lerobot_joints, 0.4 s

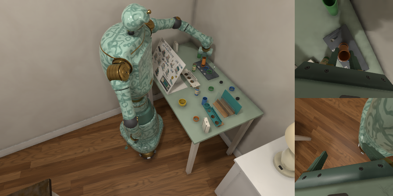R joints 23 26 -120 51 -121 33 -121, 22 -298 509, -41 -5 -91, 20 97 -15, 110. L joints 65 59 -83 71 95 -81 124, 480 498 849, 2 15 -99, 100 -9 0, 32. Torso joints 381. Base. Camera 497 -907 1956, -26 59 -77, 95 31 -8
{"right_j1.pos": 22.5, "right_j2.pos": 26.4, "right_j3.pos": -119.6, "right_j4.pos": 51.4, "right_j5.pos": -121.4, "right_j6.pos": 32.6, "right_j7.pos": -121.0, "right_grip.pos": 100, "left_j1.pos": 64.6, "left_j2.pos": 59.2, "left_j3.pos": -82.5, "left_j4.pos": 70.9, "left_j5.pos": 95.0, "left_j6.pos": -80.9, "left_j7.pos": 123.8, "left_grip.pos": 29, "t1.pos": 380.8, "forward.pos": 0.0, "left.pos": 0.0, "turn_left.pos": 0.0}

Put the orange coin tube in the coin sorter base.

{"right_j1.pos": 22.5, "right_j2.pos": 26.4, "right_j3.pos": -119.6, "right_j4.pos": 51.3, "right_j5.pos": -121.3, "right_j6.pos": 32.6, "right_j7.pos": -121.0, "right_grip.pos": 100, "left_j1.pos": 63.0, "left_j2.pos": 57.7, "left_j3.pos": -82.5, "left_j4.pos": 68.6, "left_j5.pos": 93.7, "left_j6.pos": -78.4, "left_j7.pos": 122.5, "left_grip.pos": 20, "t1.pos": 380.8, "forward.pos": 0.1, "left.pos": 0.2, "turn_left.pos": 0.0}
